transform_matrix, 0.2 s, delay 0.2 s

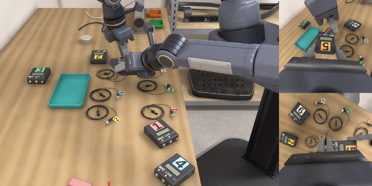R 442 -326 117, -22 1 -97, 12 99 -1, 7. L 487 -245 119, 5 -81 -58, -96 12 -26, 64. Camera 943 403 586, -50 -64 -58, -79 61 0
right matrix: -0.968 0.115 -0.225 0.442 0.115 0.993 0.013 -0.326 0.225 -0.013 -0.974 0.117; gripper: 0.007
left matrix: -0.282 -0.958 0.050 0.487 -0.567 0.125 -0.814 -0.245 0.774 -0.258 -0.579 0.119; gripper: 0.064

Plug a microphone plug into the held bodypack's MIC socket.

right matrix: -0.969 0.109 -0.221 0.444 0.105 0.994 0.032 -0.315 0.224 0.008 -0.975 0.118; gripper: 0.000
left matrix: -0.277 -0.959 0.053 0.484 -0.558 0.116 -0.821 -0.255 0.782 -0.257 -0.568 0.120; gripper: 0.054
